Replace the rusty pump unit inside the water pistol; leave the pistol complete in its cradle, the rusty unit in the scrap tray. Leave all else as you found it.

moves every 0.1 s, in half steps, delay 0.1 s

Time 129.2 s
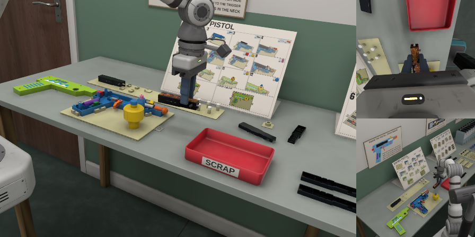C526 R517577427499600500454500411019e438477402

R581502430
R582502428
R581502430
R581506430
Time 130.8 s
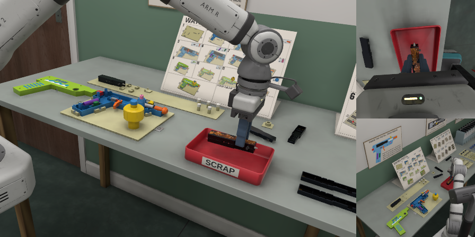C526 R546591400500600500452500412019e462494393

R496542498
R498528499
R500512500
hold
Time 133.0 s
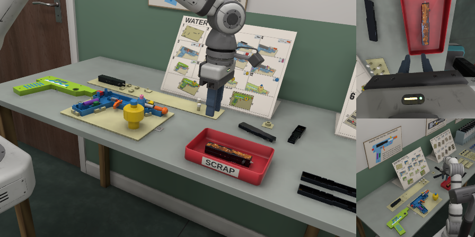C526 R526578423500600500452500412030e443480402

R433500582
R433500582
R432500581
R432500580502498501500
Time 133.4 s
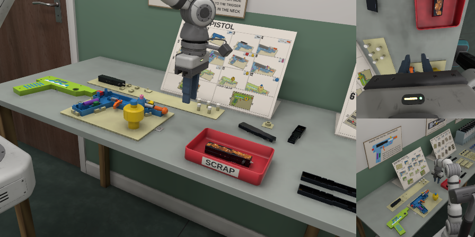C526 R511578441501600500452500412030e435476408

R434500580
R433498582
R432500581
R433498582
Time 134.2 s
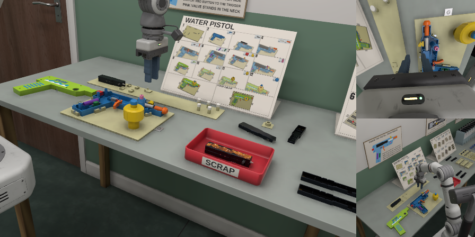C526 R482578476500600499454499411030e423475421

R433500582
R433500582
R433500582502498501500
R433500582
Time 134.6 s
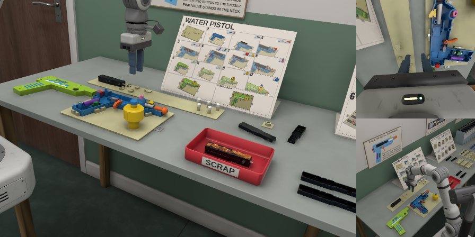C526 R466578496500600499454499411030e418477429

R434502580
R435510579
R441520573
R460534549
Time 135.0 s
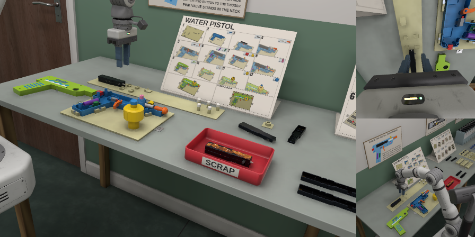C526 R453579511500600499455499411030e415481438

R481542522
R495530504
hold
hold
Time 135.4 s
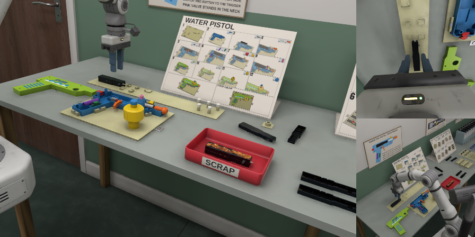C526 R450586515500600500455499411030e415483442

hold
R500522500
R500544500500502500500
R500552500
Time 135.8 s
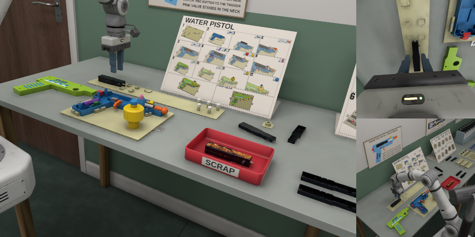C526 R450591515500600500454500411030e416485444

R500544500500502500500
R500526500
hold
hold
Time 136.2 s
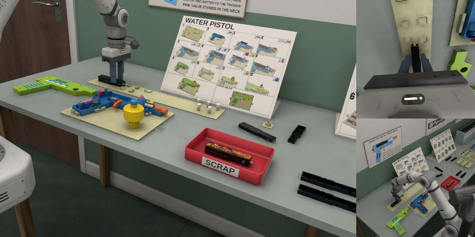C526 R450597515500600500453499412030e417487446

R498498499500500500470
hold
R500500500
hold
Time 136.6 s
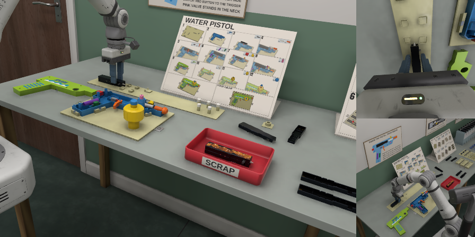C526 R449597515500600500453499412020e417487446

hold
hold
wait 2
R500476500
R501452498
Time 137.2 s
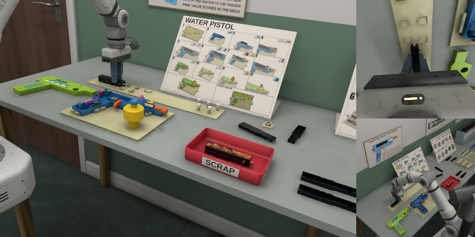C526 R450597515499600500453499412019e417486445

R507430483
R513424466
R526448439
R536480415500500500500
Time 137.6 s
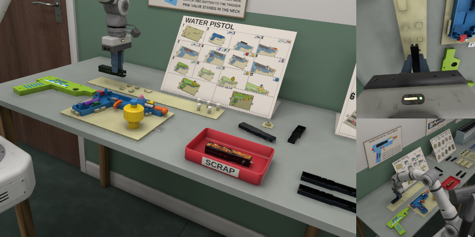C526 R452582510500600500453500412019e415479436

R539498405
R538498403
R539498405
R540500404
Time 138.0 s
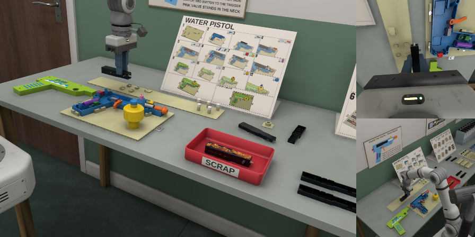C526 R460582490499600500453500412019e416473424

R539502405
R536506411
R527520437
R513534466
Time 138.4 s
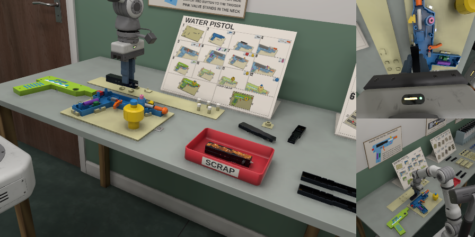C526 R468583471499600501453500412019e417471416

R504526488
hold
R500500500
hold
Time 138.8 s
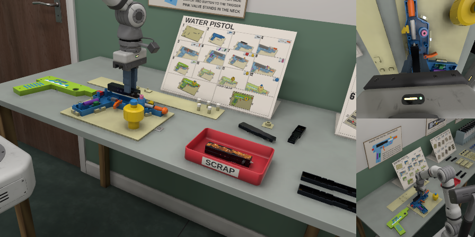C526 R469587468500600500453500412019e418471416

hold
hold
R500512500
R500524500
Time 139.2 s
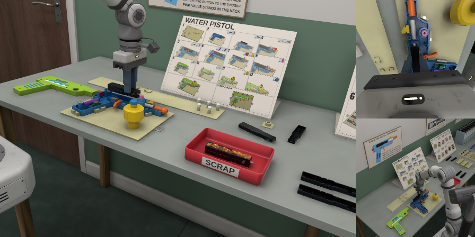C526 R469587468500600500453500412019e418472417

R498528499
R498522499
R500520500
R500518500
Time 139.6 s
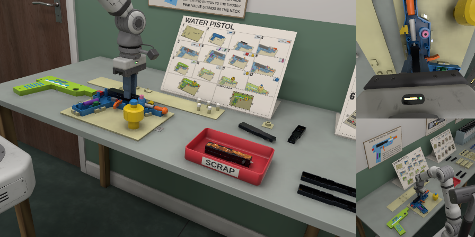C526 R469593468500600500453500412019e421473419

R500510500
hold
hold
R500502500500500500511
hold
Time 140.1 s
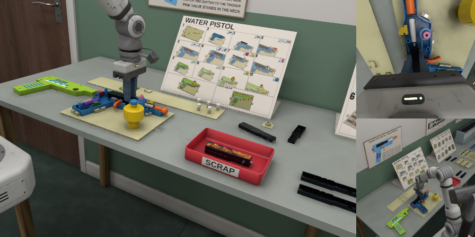C526 R469594468500600500453500412019e421474419

hold
hold
R500486500
R500462500
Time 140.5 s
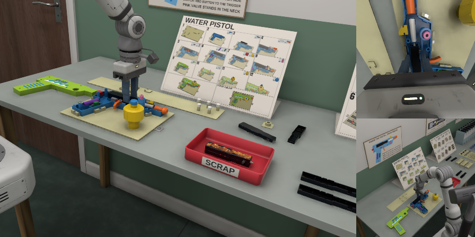C526 R469595468500600500453500412030e421473419

R485446508500500500540
R456446522500500500540
R431462536500500500540
R414482542500500500533
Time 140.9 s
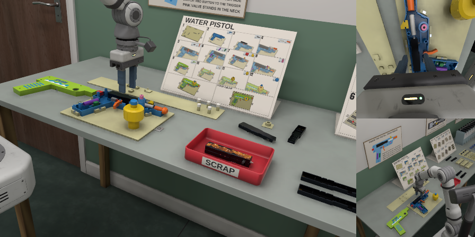C526 R463584471500600500453500412052e413470416

R406498545
R404502548
R404502548
R405502547
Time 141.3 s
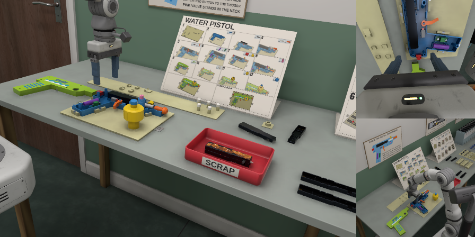C526 R443583481500600500453500412080e405469418

R405502547
R406502549
R406504549
R407508548
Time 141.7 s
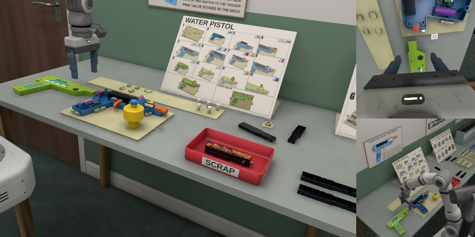C526 R423584491500600500453500412080e399469422

R423520538
R454536523
R481536510
R494518503
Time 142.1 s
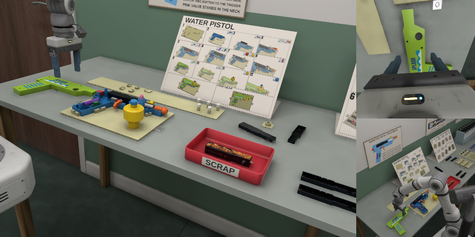C526 R409589498500600500453500412080e396472428

hold
hold
hold
R501520498
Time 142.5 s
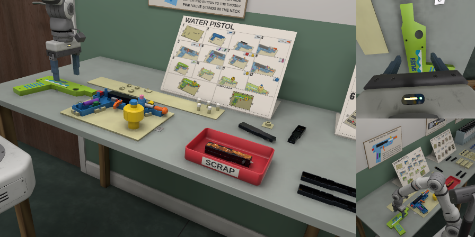C526 R409590498500600500453500412080e396472429

R501540498
R500548500
R500542500
R500526500
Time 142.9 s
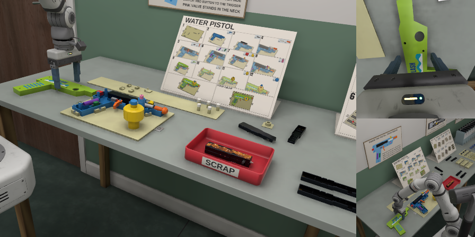C526 R409599498500600500453500412080e397475434

hold
hold
R499498497500500500470
hold
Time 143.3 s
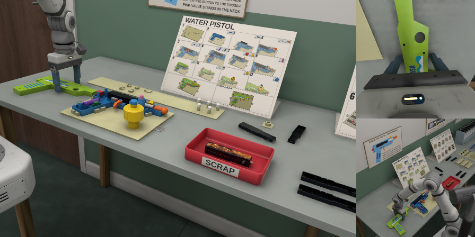C526 R409600498500600500453500412074e397475435

R500500500
hold
hold
hold
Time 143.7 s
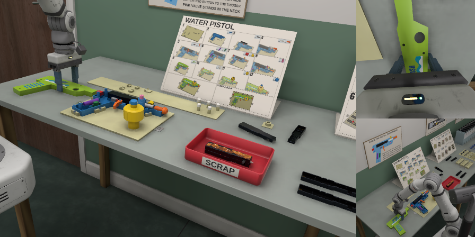C526 R409600498500600500453500412061e397475435

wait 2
R500476500
R503450499
R516430491
R535426480
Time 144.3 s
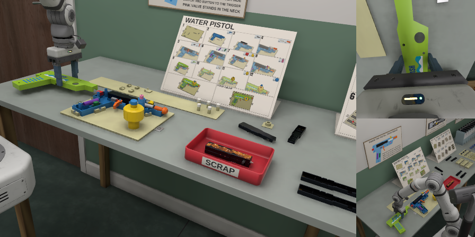C526 R410591497500600500453500412061e397472429

R561446467
R583472456
R593488450
R593488450
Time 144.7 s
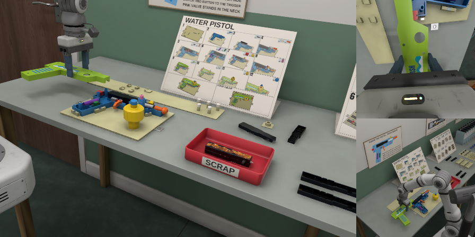C526 R426584489499600500453500412061e401469420

R591488449
R593488450
R594486448
R594486448
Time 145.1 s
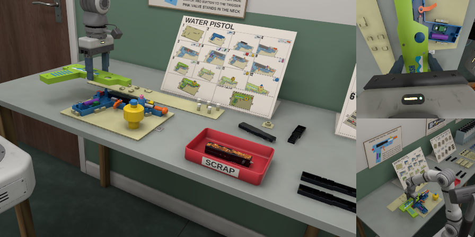C526 R448580476499600500453500412061e406468414

R593488450
R592492452
R583504456
R567518463
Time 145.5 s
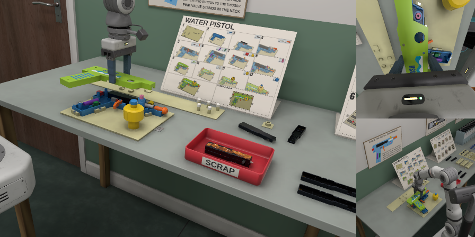C526 R465579467499600500453500412061e413469412

R538534480
R513544493
R500530500
hold
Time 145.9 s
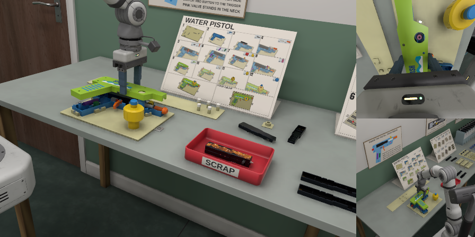C526 R470587465500600500453500412061e417471414

R498500499
hold
hold
hold
R500512500
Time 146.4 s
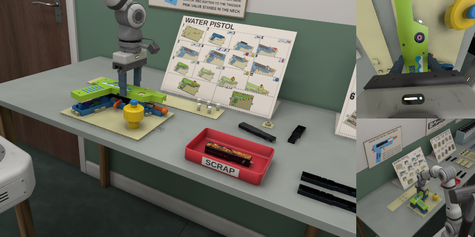C526 R470587465500600500453500412061e417471415

R500524500
R500526500
R500518500
R500512500
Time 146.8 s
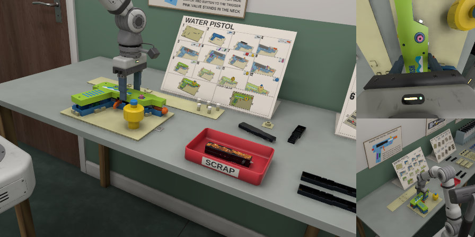C526 R470591465500600500453500412061e420472417

R500510500
hold
hold
hold
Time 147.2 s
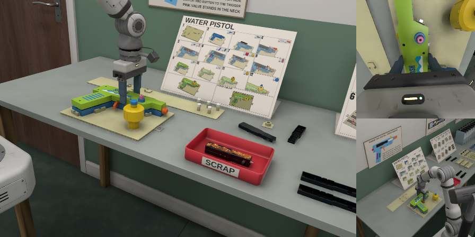C526 R470593465500600500453500412061e420472417

R500504500
R500508500
hold
hold
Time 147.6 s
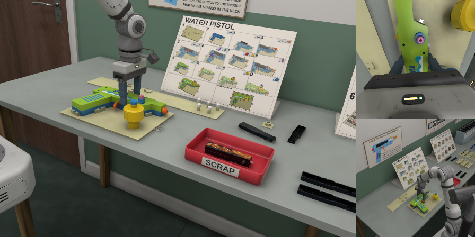C526 R470594465500600500453500412061e421473418

R500500500500500500519
hold
hold
hold
R500500500
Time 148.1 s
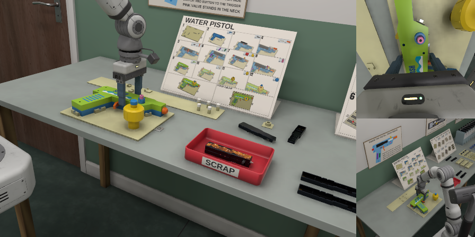C526 R470594465500600500453500412080e421473418

hold
R500496500
R500474500
R504452500500496500500
R522438501500482500500
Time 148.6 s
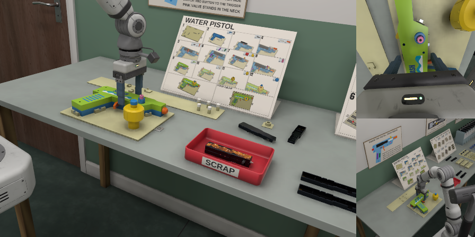C526 R470590465500600500454500411080e419471415

R546442504500464500460
R576466507500440500460
R597494509500422500460
R608506510500414500500
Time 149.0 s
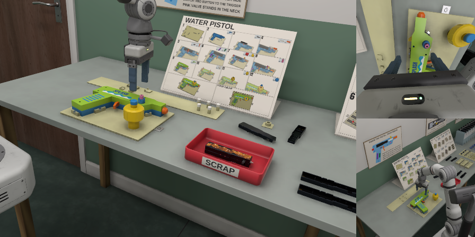C526 R482581466500600500486500401076e425474416

R611506509501412498460
R609506508501412498460
R609508508500412500500
R606508509500410500500
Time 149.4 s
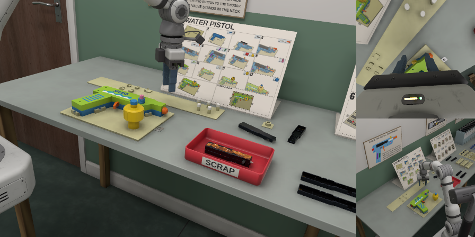C526 R506582468499600500549501413040e440484422

R600512508501416498500
R574534506501440498500
R544556503499464497500
R519558503499484497500
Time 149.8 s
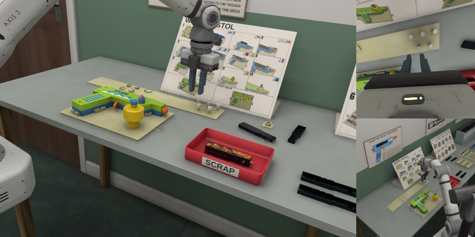C526 R524588470499600500586501450023e452496425

R504544502501496498478
R500524500
R498508499
hold
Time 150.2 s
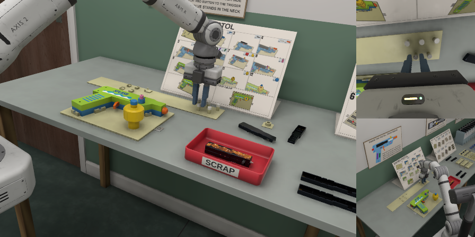C526 R526596470500600500588500453013e454498426

hold
hold
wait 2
R500474500
R500446500
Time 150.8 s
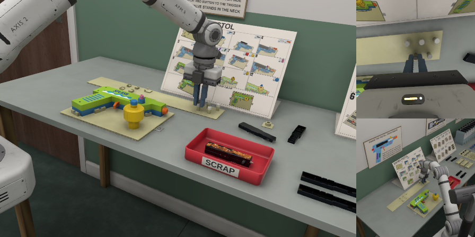C526 R526596470500600500588500453012e454497426

R494418499
R484410496
R450434487
R416468480
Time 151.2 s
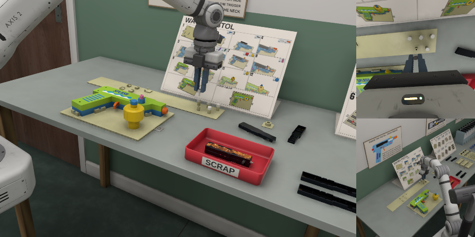C526 R523579470500600501588500453012e446489422

R397488477
R395496476
R395500476
R395500476
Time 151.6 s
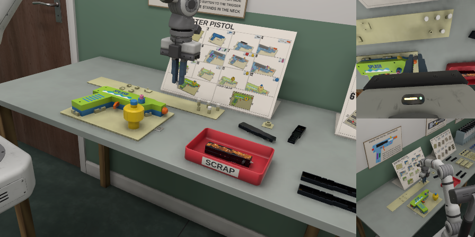C526 R501577464500600501588500453012e430476416

R395498476
R395498476
R395500476
R395500476
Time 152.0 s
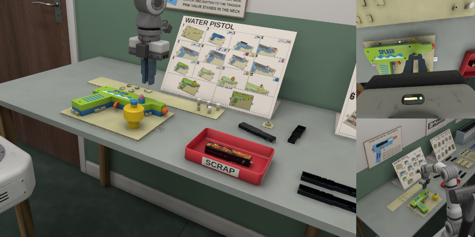C526 R478577459500600500588500453012e415468408

R395498476
R395498476
R395500476
R397502477
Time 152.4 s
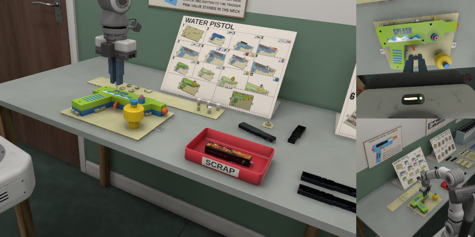C526 R455577453501600500588500453012e400464399

R401512477
R414526479
R448538488
R481544497
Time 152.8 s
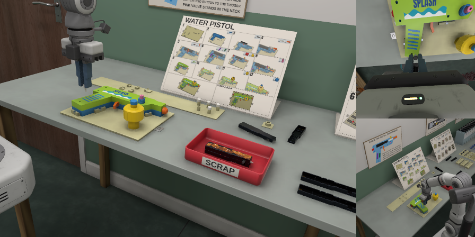C526 R435582448500600500588500453012e393463392

R497542501
R500532500
R500516500
R500504500
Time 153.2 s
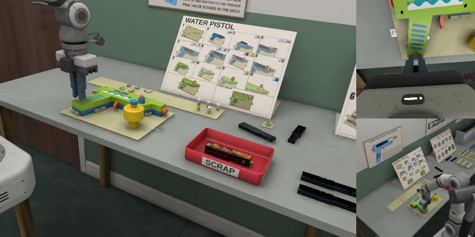C526 R435588448500600500588500453012e396463397

R500500500
hold
R500500500
R500506500
R500514500
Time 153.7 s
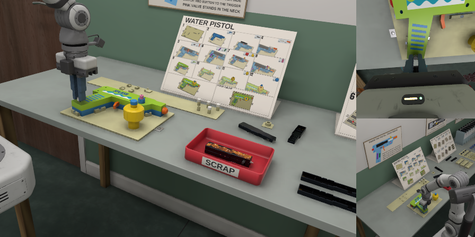C526 R435589448500600500588500453012e396463397

R500516500
R500518500
hold
hold
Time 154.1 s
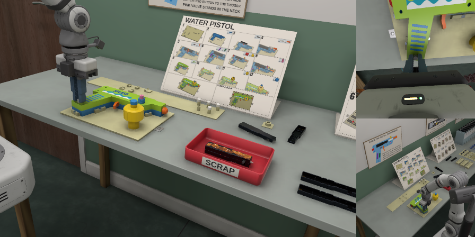C526 R435590448500600501588500453012e397463398

hold
R501506498
R501496498
R501494498
hold
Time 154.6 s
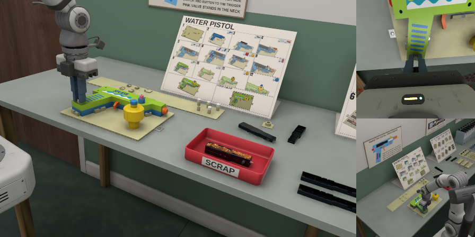C526 R435590448500600500588500453012e397463398

hold
R500494500498500499510
hold
R501494498500500500500
hold
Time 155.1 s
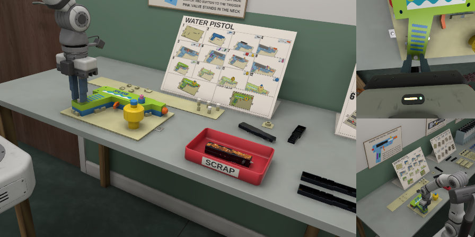C526 R435589448500600500588500453022e396463397

R502488501
R504464502
R528454503
R567466511
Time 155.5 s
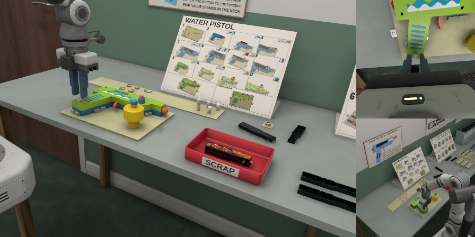C526 R437583448500600500588500453022e394463394

R597484518
R608496519
R609502517
R610504518
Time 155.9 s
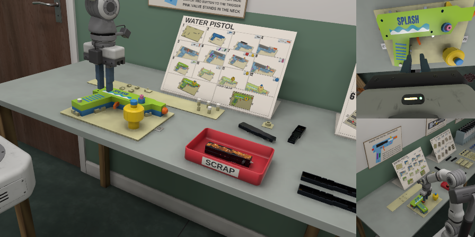C526 R459581453499600500588501453022e406465403

R610504518
R610504518
R610504518
R610504518
